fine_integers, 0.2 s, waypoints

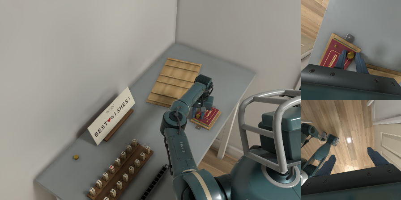R 314 -325 142, 0 0 -100, 61 -79 0, 95. L 563 -31 41, 0 1 -100, 54 84 1, 28. Base. Camera -297 473 1155, 66 -21 -72, -30 -95 0
31413,-32539,14188,-29692,-10208,-49,9526,56274,-3062,4052,-8850,-30106,-101,2777,0,0,0

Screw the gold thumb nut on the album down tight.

31447,-32537,14154,-29726,-10069,-66,9526,56299,-3152,4166,-3208,-31201,-90,2721,-3,-18,0
